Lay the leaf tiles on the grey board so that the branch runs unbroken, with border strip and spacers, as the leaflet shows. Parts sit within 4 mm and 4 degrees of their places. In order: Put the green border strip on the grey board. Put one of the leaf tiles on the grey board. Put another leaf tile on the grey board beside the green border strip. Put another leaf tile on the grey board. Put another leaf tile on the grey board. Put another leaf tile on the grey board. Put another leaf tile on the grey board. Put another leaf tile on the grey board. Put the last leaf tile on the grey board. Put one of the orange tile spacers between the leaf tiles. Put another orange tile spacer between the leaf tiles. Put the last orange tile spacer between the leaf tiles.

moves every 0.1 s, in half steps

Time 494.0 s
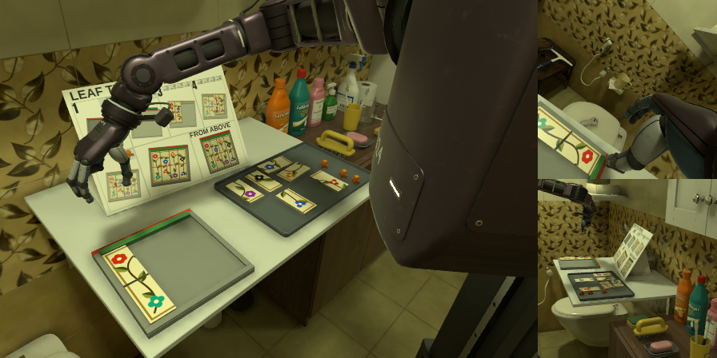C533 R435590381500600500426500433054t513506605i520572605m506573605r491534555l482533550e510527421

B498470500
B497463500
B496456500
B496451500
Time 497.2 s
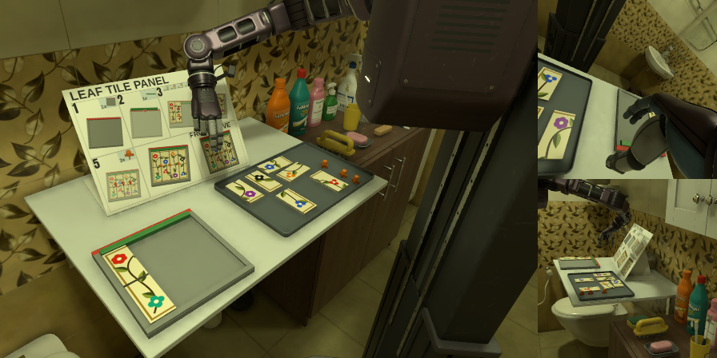C533 R474598444499600499534499406055t513505605i520573605m505574605r491534555l482533550e522530482

R561514507502436501500e491482501
R562514509503436499500e491480501
R564516510501438498500e491474503
R566516511501438498500e491472503
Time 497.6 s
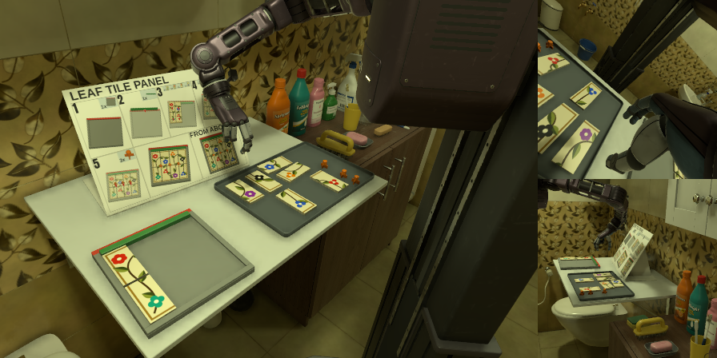C533 R488602446500600499573500432055t513505605i520573605m505574605r491534555l482533550e521526482

R565516512500438500500e494472504
R565516512500438500500e495476503
R569518516501440498500e497476503
R570518518503440499500e501488503
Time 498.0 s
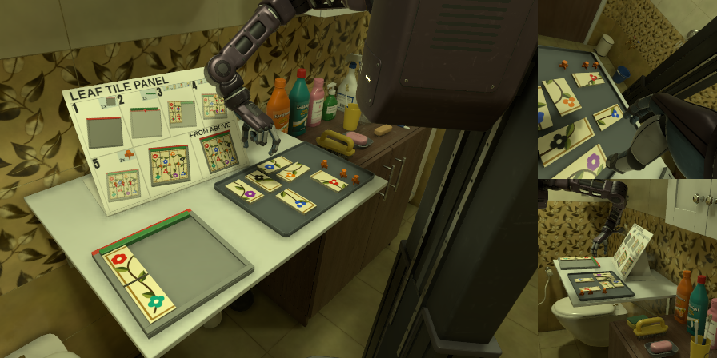C533 R502605450500600499595500470055t513505605i520573605m505574605r491534555l482533550e520520483

R572520519502440501500e515498507
R573520521500442500500e524502510
R574520524500444500500
R576524526501444498500
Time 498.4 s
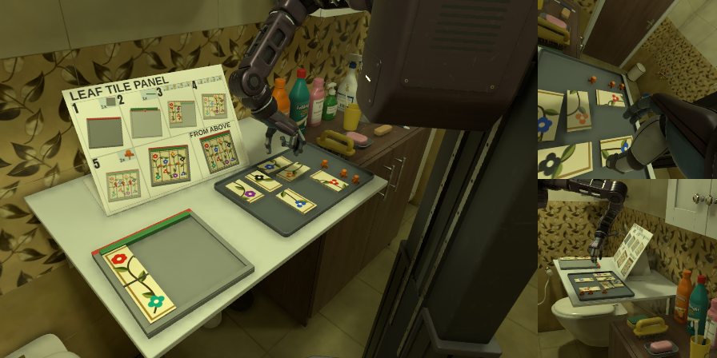C533 R517610455499600499599501512055t513505605i520573605m505574605r491534555l482533550e524520485

R578526527501444498500
R579528529500448500500
R580530532502450501500
R581536534502452501500
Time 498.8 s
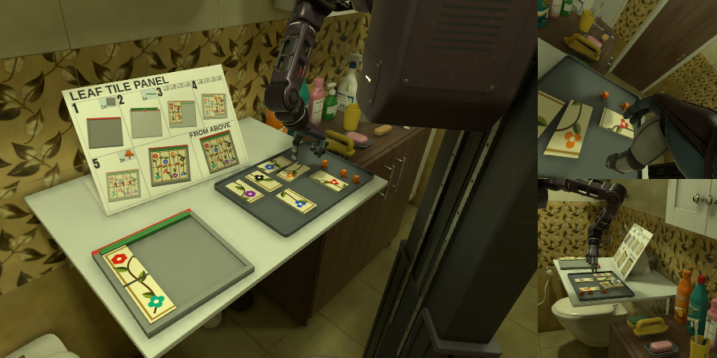C533 R532616461500600500589500545055t513505605i520573605m505574605r491534555l482533550e531523487

R578542533500456500500
R565544527500464500500e525526500
R550544520500470500500e521528498
R534538511500480500500e514528496
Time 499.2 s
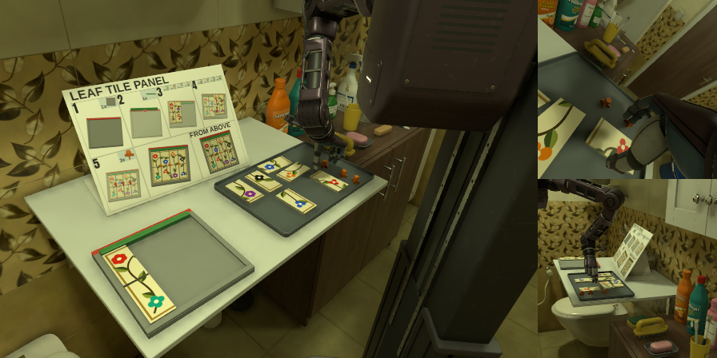C533 R547626468500600499572500569055t513505605i520573605m505574605r491534555l482533550e536528487

R518528504500490500500e506520496
R506514500502496501500
hold
hold
hold
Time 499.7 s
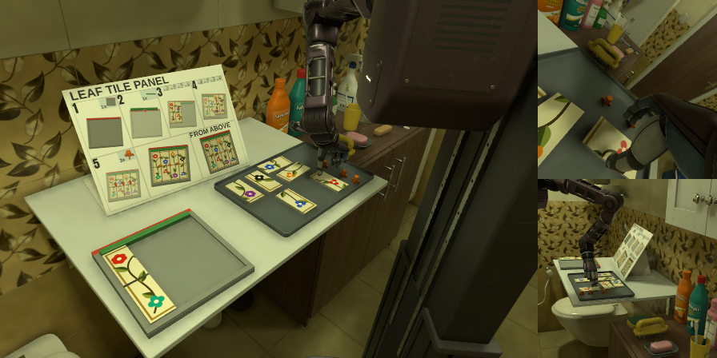C533 R549629468500600500570500571055t513505605i520573605m505574605r491534555l482533550e536531486

hold
R498500499
R496500499
hold
R498498499
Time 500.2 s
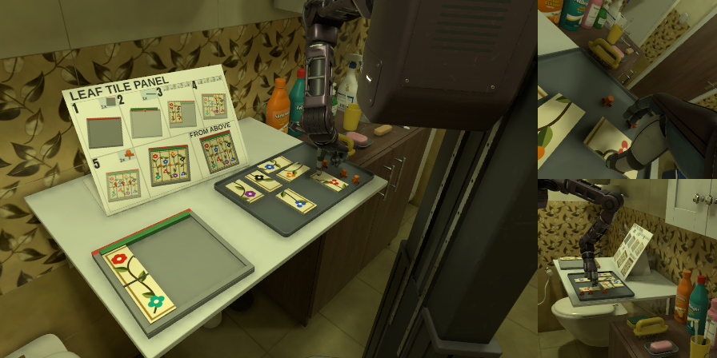C533 R548629468500600500570500571055t513505605i520573605m505574605r491534555l482533550e536531486

hold
hold
R501508496
R500518494
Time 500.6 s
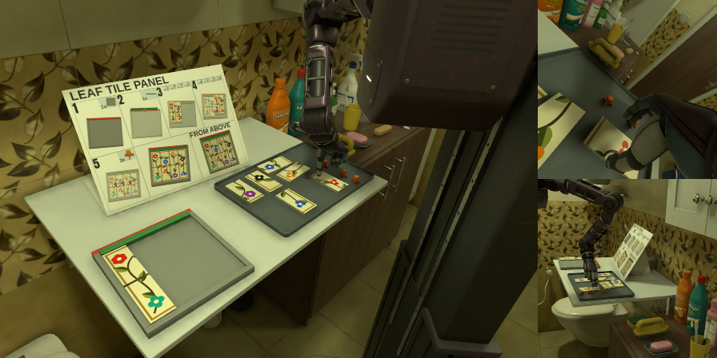C533 R548630468500600500570500571055t513505605i520573605m505574605r491534555l482533550e536531486

R499532496
R499540497
R499532497
R501516498
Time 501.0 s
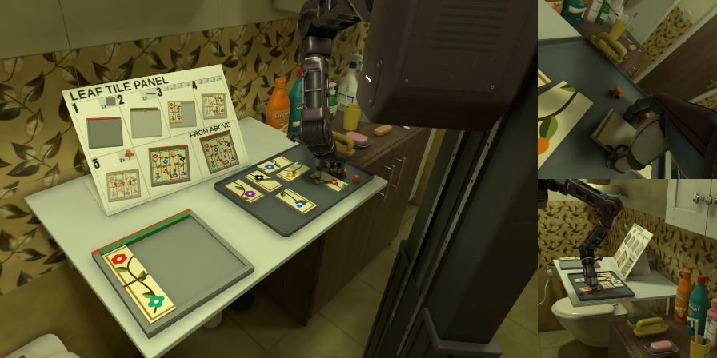C533 R548637468500600500570500571055t513505605i520573605m505574605r491534555l482533550e533537483

R501504498
hold
Rt500505500i500495500m500495501
hold
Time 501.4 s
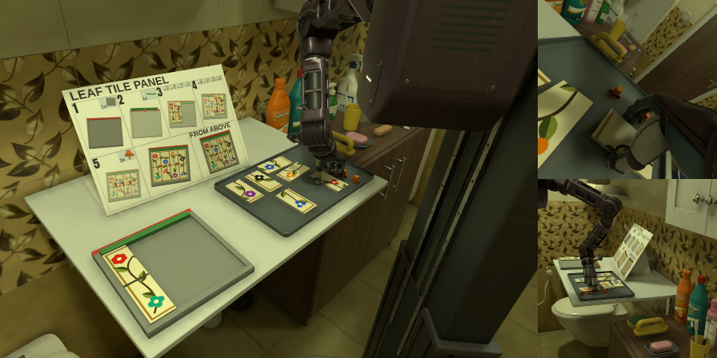C533 R548637468500600500570500571053t513506605i520571605m505573605r491534555l482533550e532537483

hold
R499504497t499500500i500496500m500495500
Rt500499500i499500500m500495500
Rm500495500
hold
Rm500495500
Rm500498500
Rt500506500i500497500m500497500
Rt500512499i500494499m500494499r500500498l500500498
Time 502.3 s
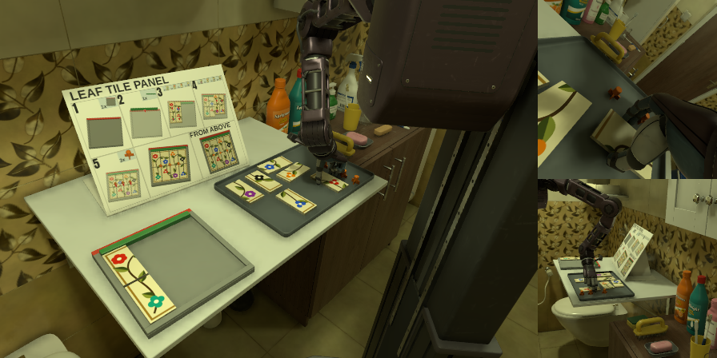C533 R549637468500600500570500571050t513507605i519568605m505571605r491534555l482533550e532537483

Rt500517498i500492499m500492499l501500498
Rr500500497
R499502497t501517498i499490499m500494499l501501498
Rm500493499r500500498
Rr500500498l500500498
R499500497
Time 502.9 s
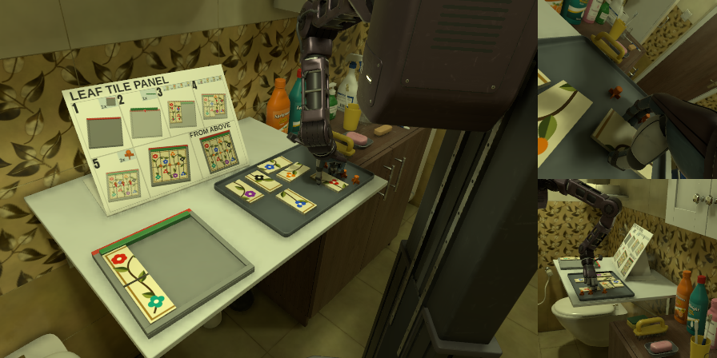C533 R548637468500600500570500571045t513510604i520568605m506568605r492534551l482533546e532537483

Rr500500498l500500498
hold
R499496497r500501498l500501498
R499492497
R500484500
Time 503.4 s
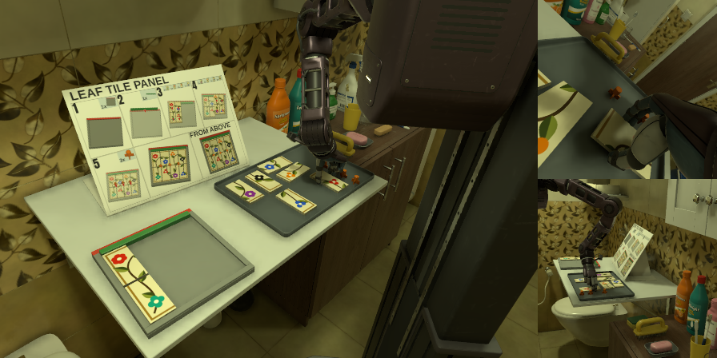C533 R548636468500600500570500571045t513510604i520567605m506568605r492534549l482534544e533537483

R500478500r500501498l500501499
R501484498
hold
hold
R499498497
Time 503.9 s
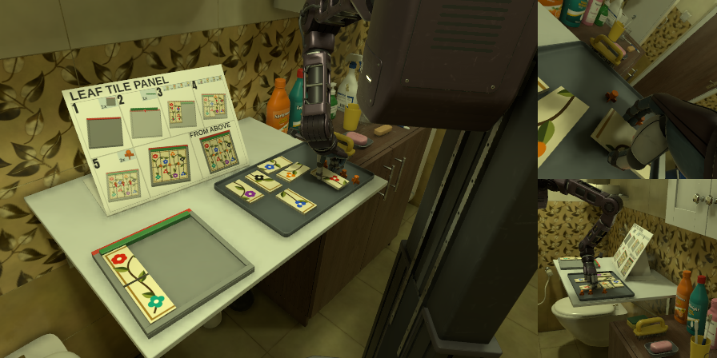C533 R548634468500600500570500571045t513510604i520567605m506568605r492535547l482535543e534535484

R499496497
R497488495500502500500
R495476490500506500500
R484466478500518500500
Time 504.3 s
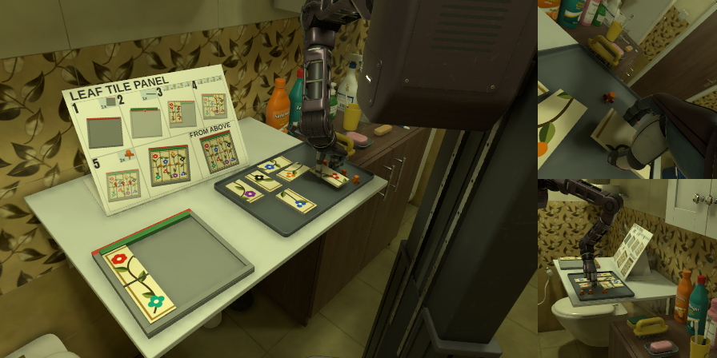C533 R547630467500600500573500569045t513510604i520567605m506568605r492535547l482535543e535533485

R473462466501532498500
R459468451501544498500
R452478441500552500500
R447490435500558500500
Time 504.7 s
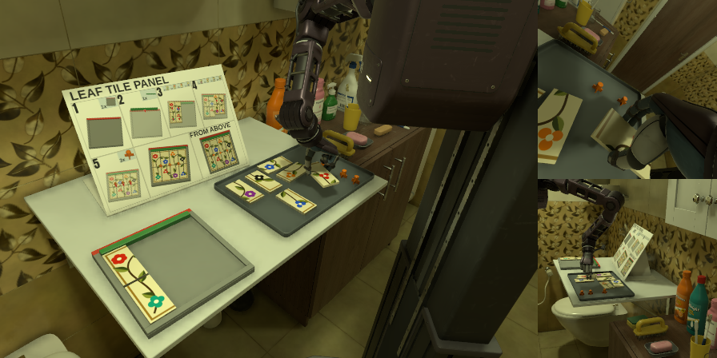C533 R539624457500600500591500541045t513510604i519567605m506568605r492535547l482535543e532531485

R445496434500560500500
R446500432500560500500
R448500433500560500500
R448500433500562500500
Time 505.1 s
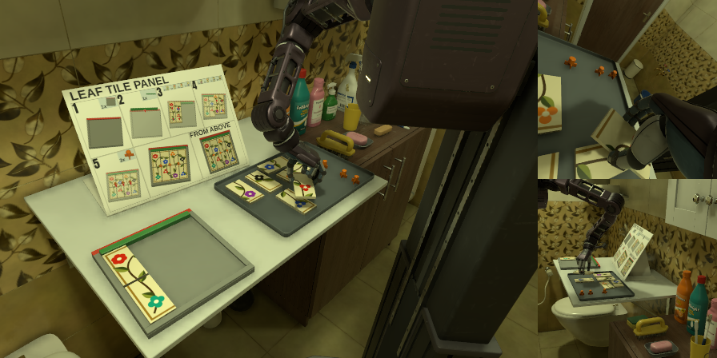C533 R528624443500600501600500498045t513510604i519567605m506568605r492535547l482535543e525534482

R448500433499562502500
R447500435499560502500e477508486
R447500435497560501500
R446500432497560501500
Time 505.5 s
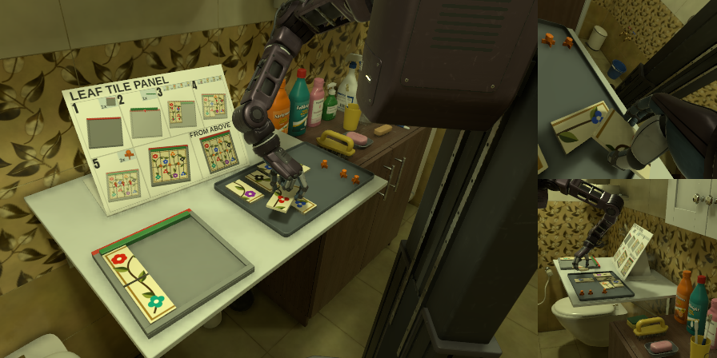C533 R516624429500600500589500455045t513510604i519567605m506568605r492535547l482535543e520536478

R448500433500560500500
R447500435500560500500
R447500435499560502500
R450500434499560502500
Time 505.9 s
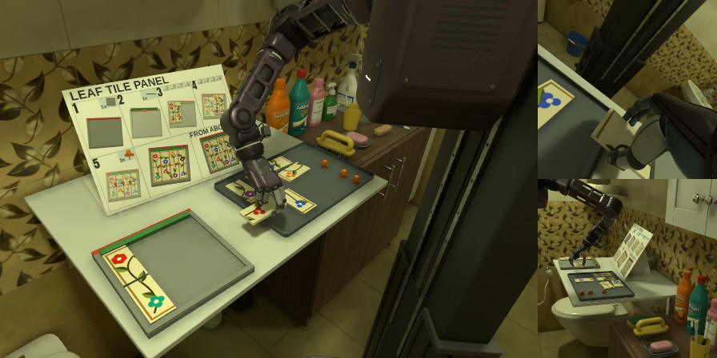C533 R505624415501600500561500421045t513510604i519567605m506568605r492535547l482535543e517540475

R450500434499560502500e483510486
R447500435499560502500e482512484
R447498435499560502500
R450500434500560500500
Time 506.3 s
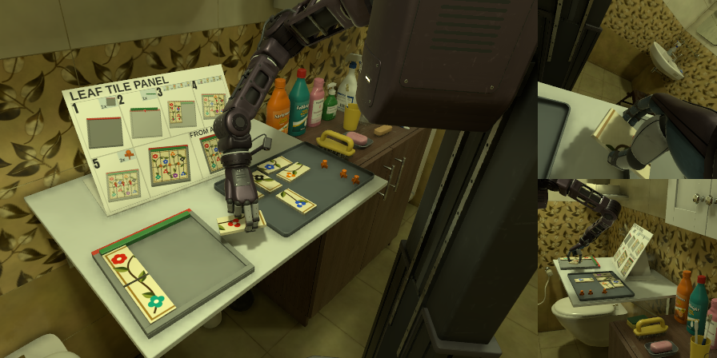C533 R495624403501600500527500404045t513510604i519567605m506568605r492535547l482535543e514543472

R450500434501560503500
R448500433501560503500
R449498431499560502500t502517498m499494499r500501500
R449498431499562502500
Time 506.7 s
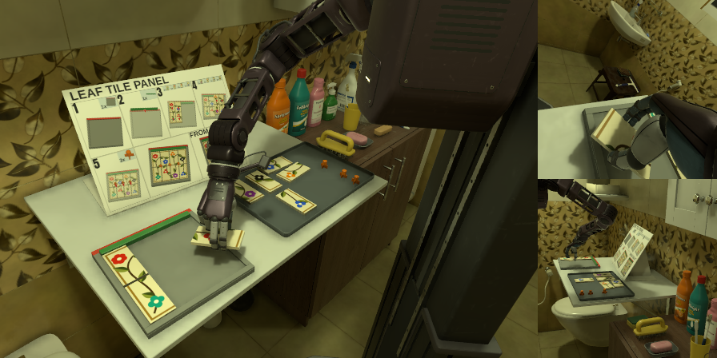C533 R483624388501600500478500403045t513510604i519567605m505568605r492536547l482535543e511549465

R448500433501562503500
R449504435501560503500
R449510437501558504500
R455518444501552504500
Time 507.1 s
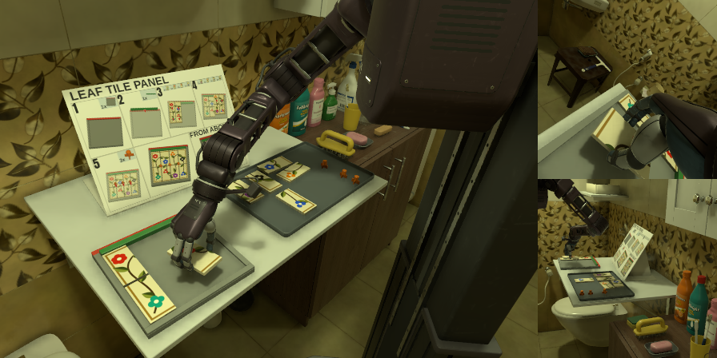C533 R473625376501600499443500418045t514510604i519568605m505568605r492536547l482535543e514563453

R464524455501542503500
R478526470501528503500
R490524484503514503500
R498516493
